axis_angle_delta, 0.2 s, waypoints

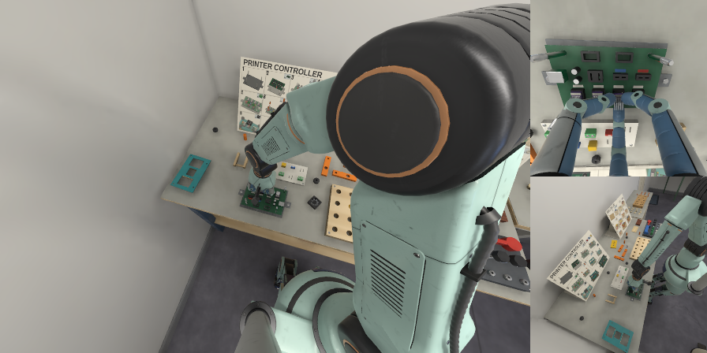R 287 313 43, 2 3 -100, 47 88 4, 10, tips 0 -13 146, 12 6 147, -10 6 146. Base. Camera 32 227 669, 44 13 -89, 28 -96 0

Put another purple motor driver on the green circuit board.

position: 0.0 0.0 -0.3; gripper: 0.0; thumb: 0.0 1.5 -0.8; index: -1.9 -1.3 -1.3; middle: 1.6 -1.0 -1.0
base: 0.0 0.0 0.0
